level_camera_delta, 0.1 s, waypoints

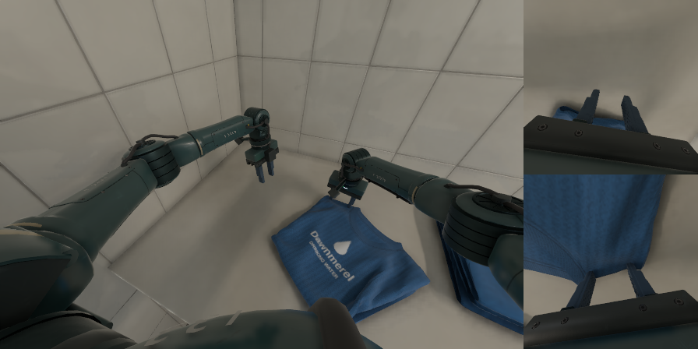R 293 519 469, 11 98 16, -81 -1 59, 56. L 17 433 509, 15 99 -8, 68 -5 73, 40. Base. Head 18 40. Camera 1340, 0 64 77, 100 0 0

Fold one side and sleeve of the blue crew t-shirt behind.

R500505501500501500500 L500500500 B500500500 E496502
